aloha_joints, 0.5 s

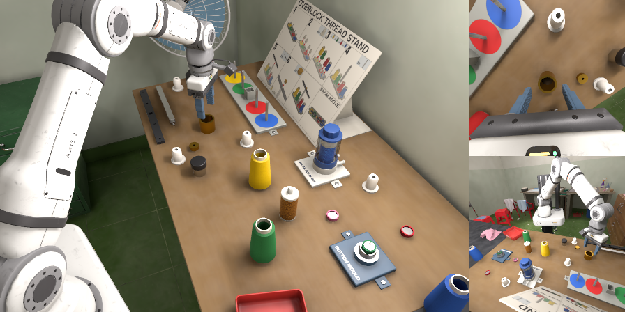R joints -30 46 77 0 57 87, 618 322 81, 0 1 -100, -84 -54 0, 62. Torso joints 472. Camera 166 -416 701, 43 58 -69, 78 -62 -4
[-0.521, 0.798, 1.350, 0.006, 0.991, 1.517, 0.57, 0.472]

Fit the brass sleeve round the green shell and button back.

[-0.522, 0.840, 1.374, 0.007, 0.924, 1.517, 0.57, 0.472]
